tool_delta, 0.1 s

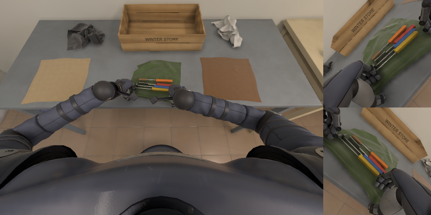R 54 580 301, 0 100 -2, -6 2 100, 42, tips 15 18 124, 21 76 126, 4 76 125, -12 76 121, -28 78 109. L -163 580 333, 0 100 0, -26 0 -97, 36, tips 15 -23 124, 21 -73 126, 4 -74 125, -13 -73 121, -27 -75 109. Base. Head 0 66. Camera 597, 0 91 41, 100 0 0

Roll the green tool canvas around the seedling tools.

R500500504500500500499t500500500i500499500m500500500r500498500l500498500 L500500503500500500501t500502501i500501500m500501500r500501500l500501500 B500500500
